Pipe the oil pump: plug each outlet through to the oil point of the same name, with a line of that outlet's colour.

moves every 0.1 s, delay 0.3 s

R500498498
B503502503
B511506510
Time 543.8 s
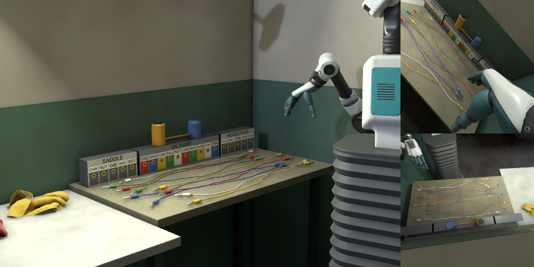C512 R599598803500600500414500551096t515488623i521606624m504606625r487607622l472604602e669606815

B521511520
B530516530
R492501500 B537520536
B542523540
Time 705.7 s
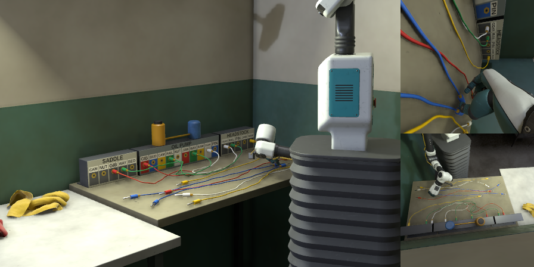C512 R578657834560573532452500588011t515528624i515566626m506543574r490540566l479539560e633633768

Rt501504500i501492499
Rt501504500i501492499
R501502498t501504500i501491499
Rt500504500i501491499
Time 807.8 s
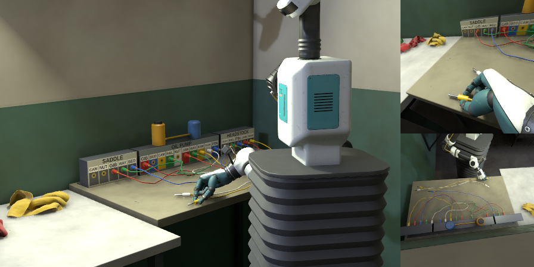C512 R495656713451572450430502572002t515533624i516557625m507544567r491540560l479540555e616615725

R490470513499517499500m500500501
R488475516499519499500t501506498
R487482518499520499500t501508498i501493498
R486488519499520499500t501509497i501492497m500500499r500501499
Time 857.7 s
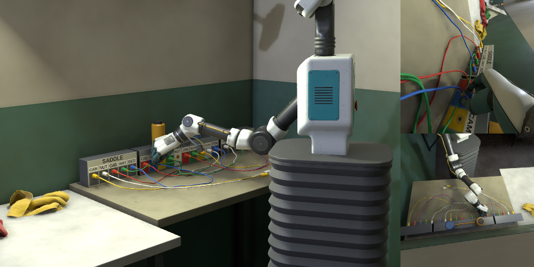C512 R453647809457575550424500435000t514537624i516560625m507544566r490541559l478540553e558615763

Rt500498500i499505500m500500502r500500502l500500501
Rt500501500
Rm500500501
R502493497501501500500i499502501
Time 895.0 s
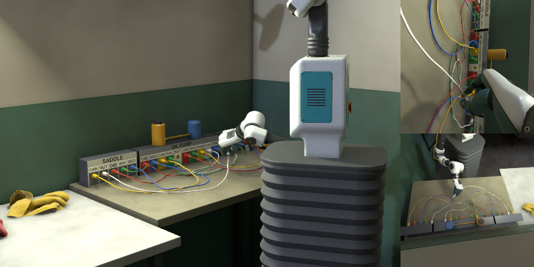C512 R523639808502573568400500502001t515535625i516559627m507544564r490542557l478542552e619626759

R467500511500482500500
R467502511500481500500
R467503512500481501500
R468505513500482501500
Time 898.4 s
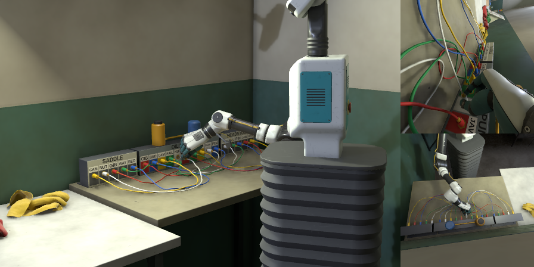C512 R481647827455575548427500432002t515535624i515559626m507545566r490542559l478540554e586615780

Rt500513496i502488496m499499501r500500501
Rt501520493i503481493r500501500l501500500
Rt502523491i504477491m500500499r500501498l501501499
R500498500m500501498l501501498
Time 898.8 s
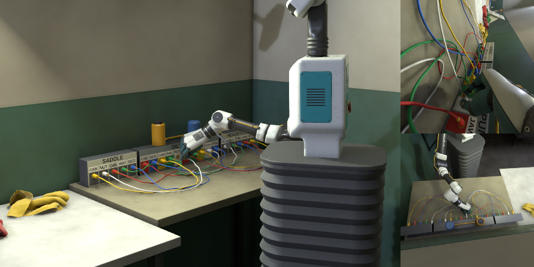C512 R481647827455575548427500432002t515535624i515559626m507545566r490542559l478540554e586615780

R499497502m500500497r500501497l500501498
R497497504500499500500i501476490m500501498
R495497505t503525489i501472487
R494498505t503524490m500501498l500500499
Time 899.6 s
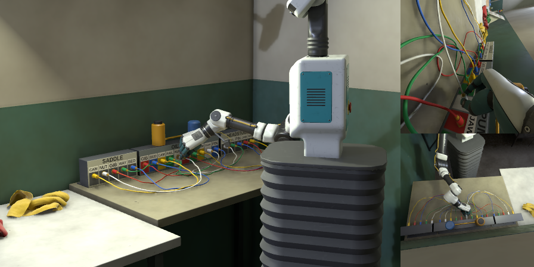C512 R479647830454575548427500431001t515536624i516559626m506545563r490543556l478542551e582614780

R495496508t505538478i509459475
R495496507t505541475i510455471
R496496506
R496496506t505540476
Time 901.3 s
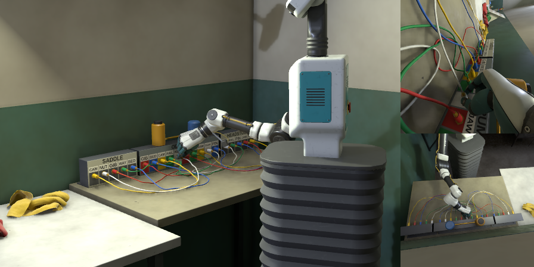C512 R477647832455575548427500432000t515537624i516560627m506545563r490543556l478542551e580613780

Rt499491500i499504499m500499504r500497504
Rt499494501i499501500m500499508r500498507l501498506
R502494497t500489501i500508500m500500505l501499503
R506485493t500487501i500512500r500499503
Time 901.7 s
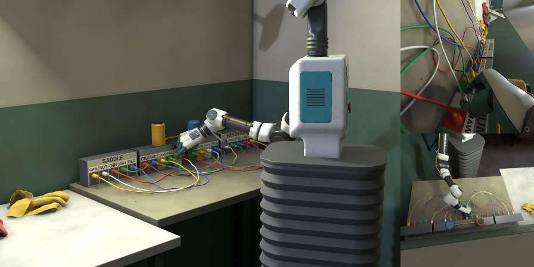C512 R477647832455575548427500432009t516531623i515567626m506544565r490542557l478541552e579613780

R511474488m500500502r500500502l500500502
R517464482m500500504r500500502
R520457479r500500502
R521456477r500500502l500500502
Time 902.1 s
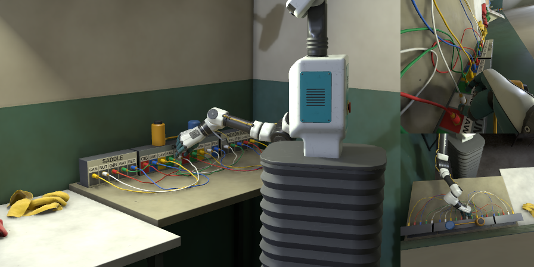C512 R479643830455575548427500432026t515519625i515576626m506544571r490540563l479540556e584613782

R523458475
R525462473
R525469473500500500500
R522478475
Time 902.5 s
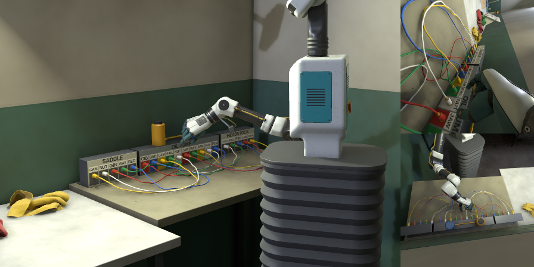C512 R487626821455575549427500432032t515514625i515580626m506544574r490540566l478539558e598607789

R515487481
R506494490
hold
hold
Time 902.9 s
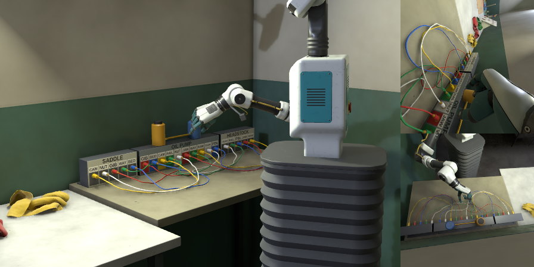C512 R497615811455575549427500432032t515514625i515580626m506544575r490540566l478539559e613593798

hold
hold
hold
hold
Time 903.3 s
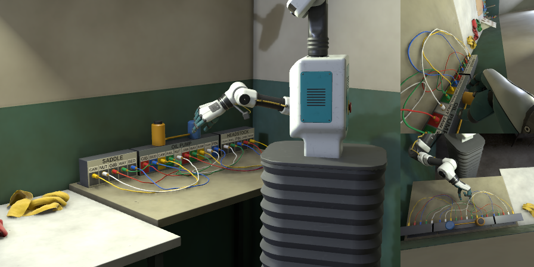C512 R498614810455575549427500432032t515514625i515580626m506544575r490540566l478539559e613592798

R499499499
hold
hold
hold
hold
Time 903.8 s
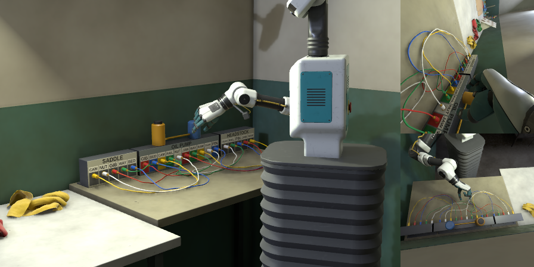C512 R498614810455575549427500432032t515514625i515580626m506544575r490540566l478539559e613592798

hold
hold
hold
hold
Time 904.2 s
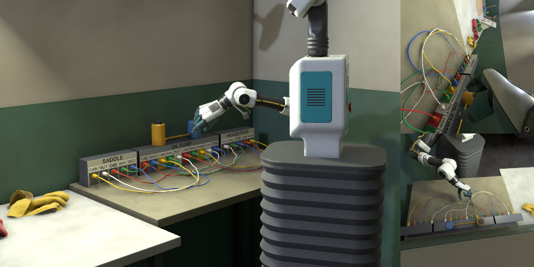C512 R498614810455575549427500432032t515514625i515580626m506544575r490540566l478539559e613592798

hold
hold
hold
hold
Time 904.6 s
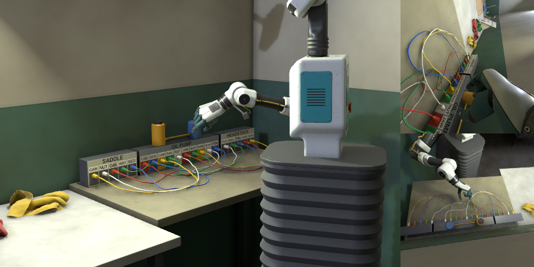C512 R498614810455575549427500432032t515514625i515580626m506544575r490540566l478539559e613592798

done
